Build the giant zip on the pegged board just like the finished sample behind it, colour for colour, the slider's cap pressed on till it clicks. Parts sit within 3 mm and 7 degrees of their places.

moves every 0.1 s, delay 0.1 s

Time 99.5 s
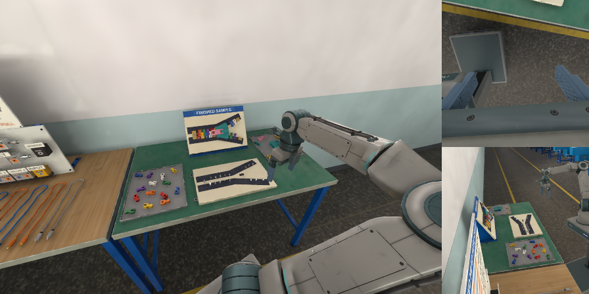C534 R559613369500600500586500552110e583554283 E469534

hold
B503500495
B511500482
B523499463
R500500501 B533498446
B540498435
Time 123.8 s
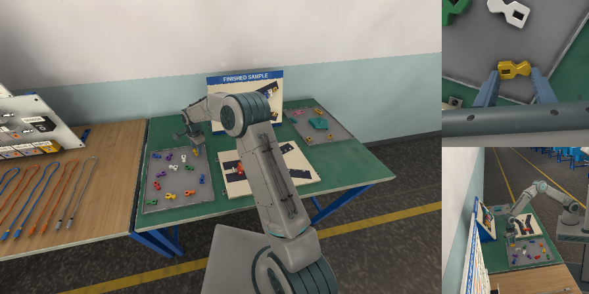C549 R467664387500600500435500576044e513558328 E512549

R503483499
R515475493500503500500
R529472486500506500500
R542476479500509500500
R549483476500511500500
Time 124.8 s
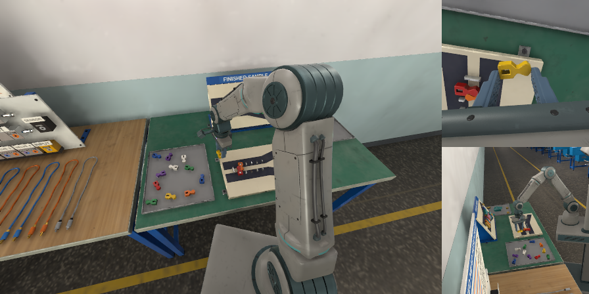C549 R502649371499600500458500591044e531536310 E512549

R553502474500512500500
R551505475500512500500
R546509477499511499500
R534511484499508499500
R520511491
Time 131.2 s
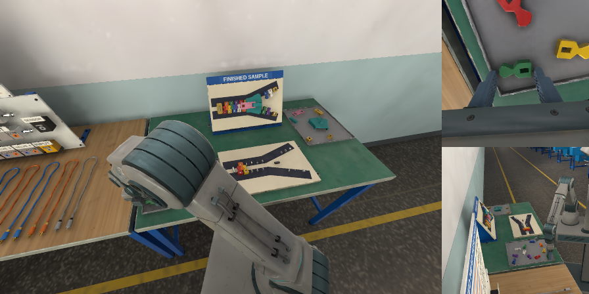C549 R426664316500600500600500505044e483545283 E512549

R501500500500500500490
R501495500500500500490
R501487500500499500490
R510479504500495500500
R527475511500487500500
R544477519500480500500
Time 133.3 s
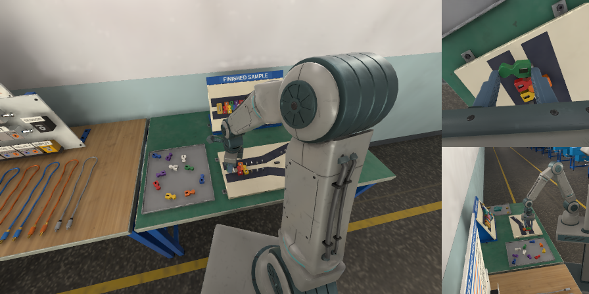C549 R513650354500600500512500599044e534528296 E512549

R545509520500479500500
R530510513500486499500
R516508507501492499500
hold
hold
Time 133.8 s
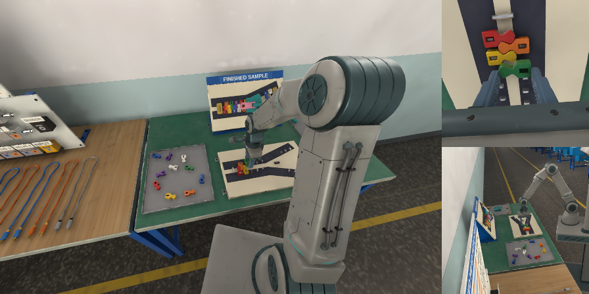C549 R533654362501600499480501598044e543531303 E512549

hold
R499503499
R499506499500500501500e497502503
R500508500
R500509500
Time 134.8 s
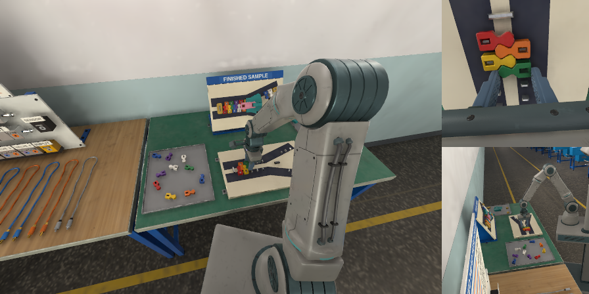C549 R532660362500600500480500598044e543533307 E512549

hold
R500500500500500500510
hold
hold
hold
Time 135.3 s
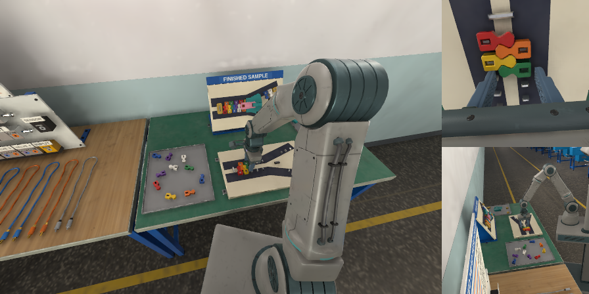C549 R532660362500600500480500598054e542533307 E512549

R500498500
R499491500
R494483498500501500500
R477477493500503500500
R457477487500504500500
R441483482500505500500
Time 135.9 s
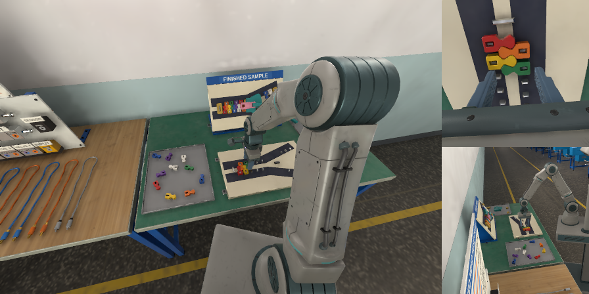C549 R529654361500600500482500598054e541530302 E512549

R436491480500506500500
R435498480500506500500
R435503481500506500500
R438510481499506501500
R444515483499505501500
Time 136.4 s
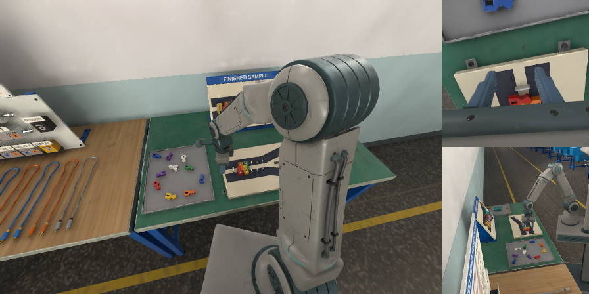C549 R497650351501600501492499600054e529529297 E512549

R461518489500504500500
R478517494
R492511498
R499504499500500501500
hold
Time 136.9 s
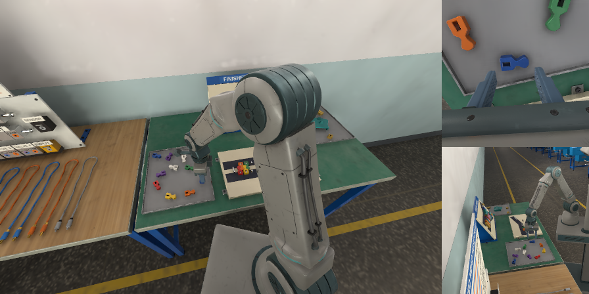C549 R479657346501600500497500600054e519533301 E512549

hold
R500506500
R500513500
R500516500
R500513500
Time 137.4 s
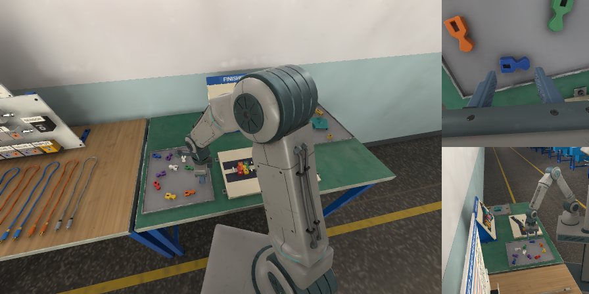C549 R479660346500600500497500600054e518534303 E512549

R500507499
hold
R500500500
hold
R501500500500500500460
R501500500500501500460
R500500500500501500460
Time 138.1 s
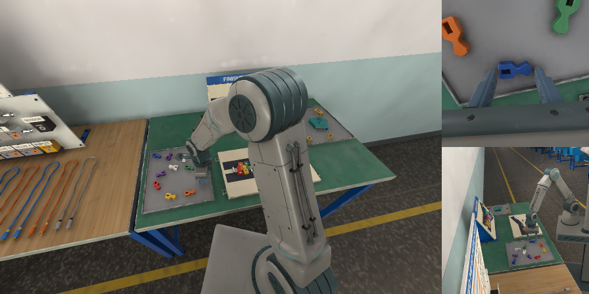C549 R479664346500600500497500600054e517536305 E512549

R500500500500500500500
hold
hold
R500500500500500500490
R500500500500500500490
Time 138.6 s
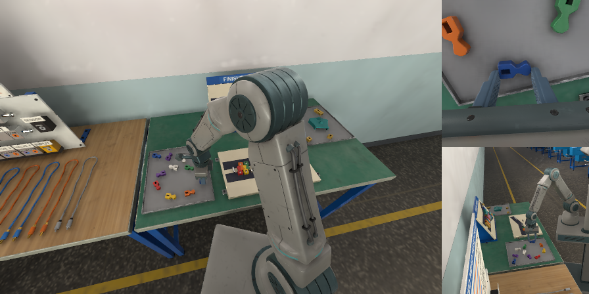C549 R479664346500600500498500600044e517536305 E512549

R500498500500500500490
R500491500
R503483501
R516475503500498500500
R532471506500497500500
R546475510500496500500e527485483
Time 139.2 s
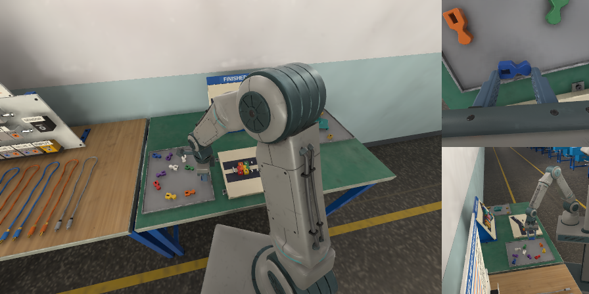C549 R484656347500600500496500600044e520533301 E512549

R554483511499495500500e526488488
R557490512499495500500
R559494512500495500500
R559498513500494500500
R559501512500494499500
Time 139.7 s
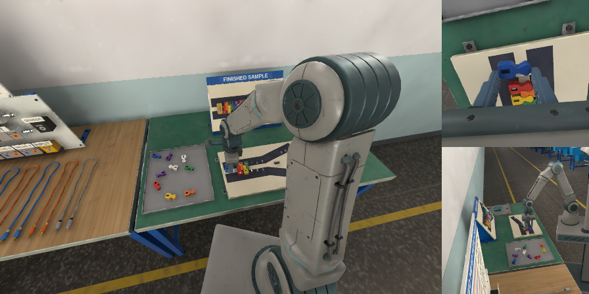C549 R511649353499600500487500599044e534527296 E512549

R557506512500495499500
R552509511500495499500
R537511508
R522511505500498500500
R509508502
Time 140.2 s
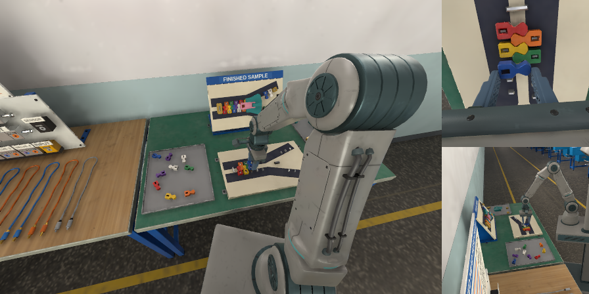C549 R536653358500600499480501598044e544529299 E512549

hold
hold
hold
hold
R500503499
R500506499501501500500
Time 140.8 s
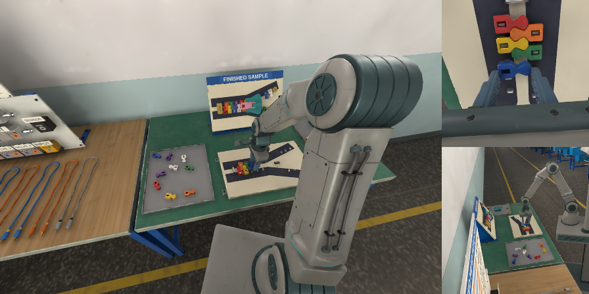C549 R537654359500600499479501598044e545529301 E512549

R500509500
R499509500
R499509500
R499508500
R499505500
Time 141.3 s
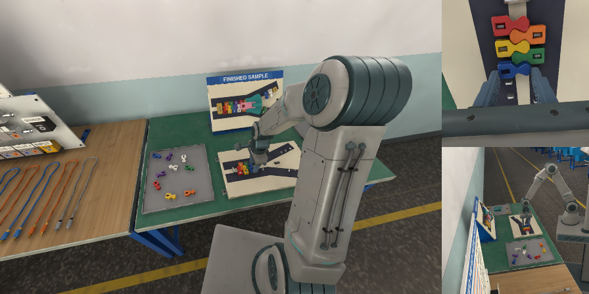C549 R537658358500600500480500598044e545531303 E512549

hold
hold
R500500500500500500510
hold
hold
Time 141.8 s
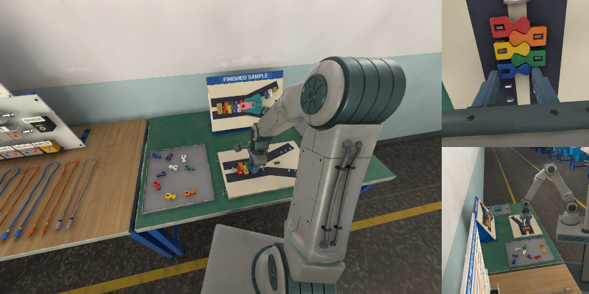C549 R537660358500600500480500598054e545531304 E512549

hold
R500499499
R498492499500501500500
R493484499500503500500
R475480498500509500500
R455482497499515500500
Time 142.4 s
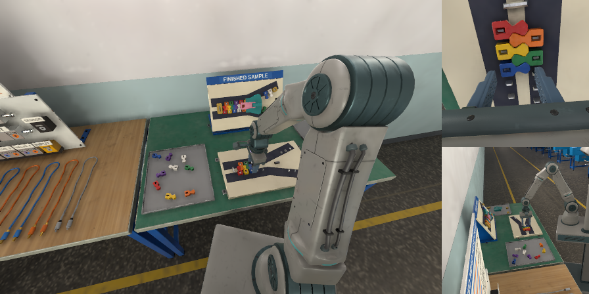C549 R535656358500600500483500598054e544530302 E512549

R441486497500520500500
R437490496500522500500
R436493495500523500500
R435495495499523500500
R434497495499523501500e467507501
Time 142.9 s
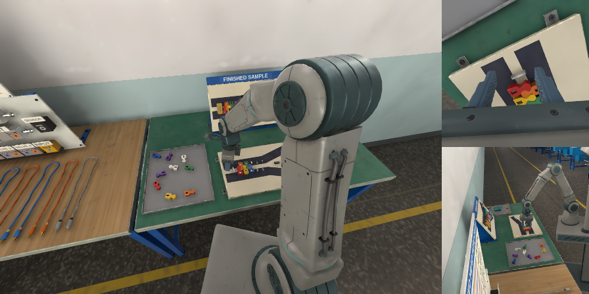C549 R504650356501600500519500598054e532529298 E512549

R434498495500523501500
R435500495500523500500
R435501495500523500500
R435502496500523500500
R435503495500523500500
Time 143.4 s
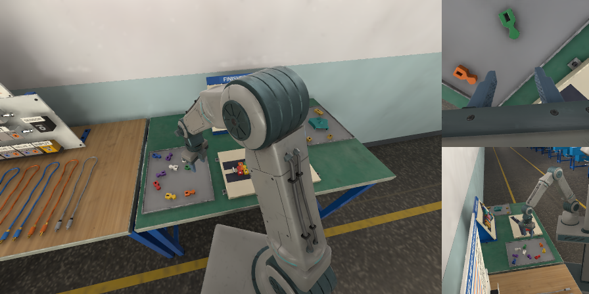C549 R470649353500600500557500582054e514534299 E512549

R435505495500523501500
R436507495500523501500
R438510496500522500500
R443513496500520500500
R459515497501514501500
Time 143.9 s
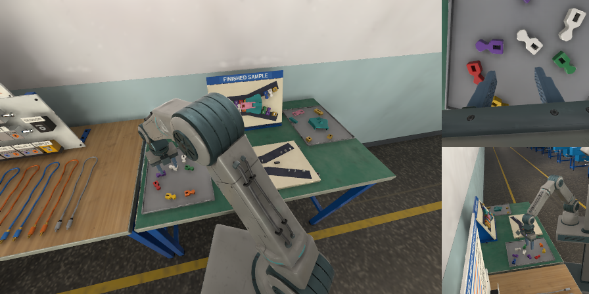C549 R437653351501600499585500553054e494545300 E512549

R477513498501508501500
R491508500500504501500
hold
hold
hold
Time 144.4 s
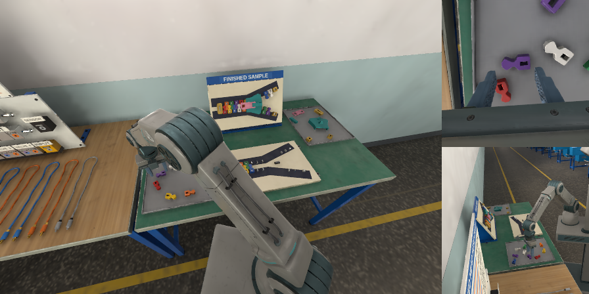C549 R428657350500600500590500544054e486552301 E512549

hold
hold
R501506500
R501513500501500500500
R500517500
R500514500
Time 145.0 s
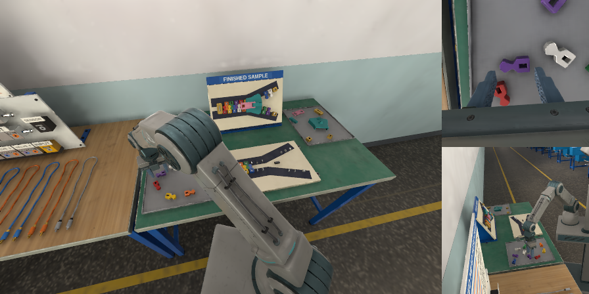C549 R429661350500600500590500544054e485553301 E512549

R500508500
hold
hold
hold
R501499500500500500460
R501500500500500500460
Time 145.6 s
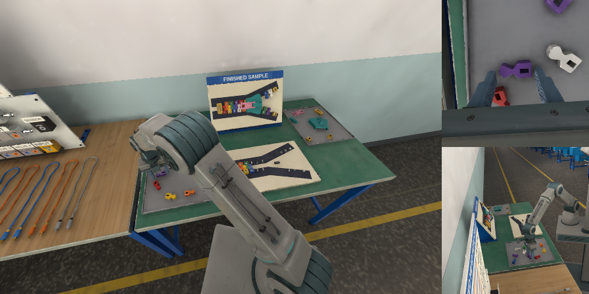C549 R429664350500600501590500544054e484555302 E512549

R500500500500500500460
R500500500500500500490
R500495500500500500490
R501486500500500500490
R513478501500496500500
R533474504500489500500
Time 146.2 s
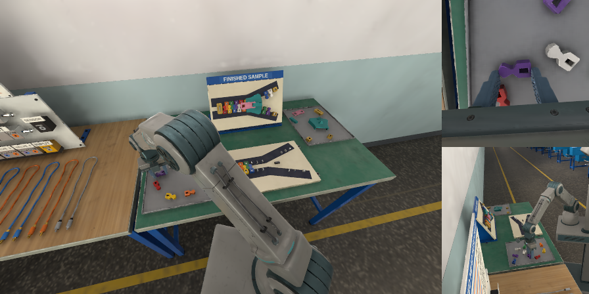C549 R429662350500600501590500544044e485554302 E512549

R552476506500482500500e535470497
R562482508500479500500e539471498
R566488508500478499500
R568492508500477499500
R568494508499477500500
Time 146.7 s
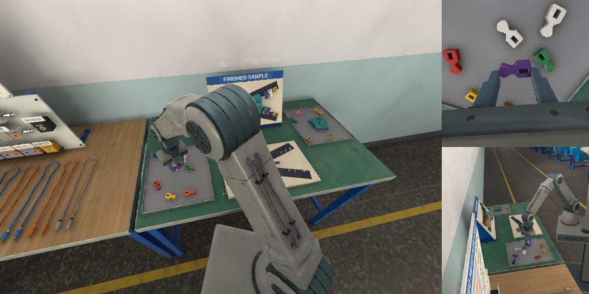C549 R454651353500600501573500568044e502540300 E512549

R568495508499477500500
R567497508500477499500
R567498508500476499500
R567499508500476500500
R568500508500477500500
